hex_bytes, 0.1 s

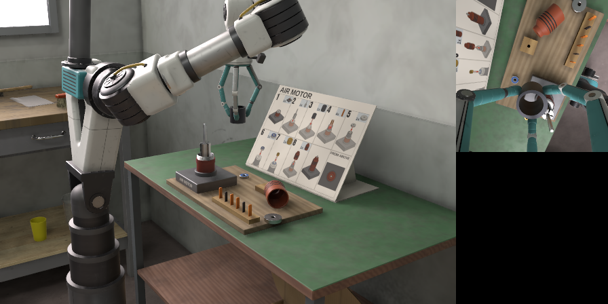R 27 368 1563, 0 100 0, -93 0 -37, 39, tips 0 -26 198, 22 13 199, -23 13 199. Camera 1424, 0 30 96, 100 0 0

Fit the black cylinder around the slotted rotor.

7658E1794800800800DC5800800800800800800800800800
